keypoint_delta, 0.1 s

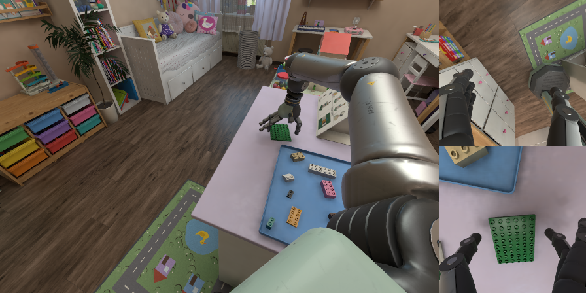R 296 529 665, -1 100 0, -99 -1 14, 111, tips 0 -65 145, 23 102 129, 0 63 147, -23 102 129. L -666 342 -60, 0 100 0, 85 0 52, 126, tips 0 76 145, 23 -74 147, 0 -74 147, -23 -74 147. Base. Head -32 43. Camera 574, 0 69 72, 100 0 0

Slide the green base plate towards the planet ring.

R500518503504500500495500501t500500500i500500501m500500500r500500501 L500500500
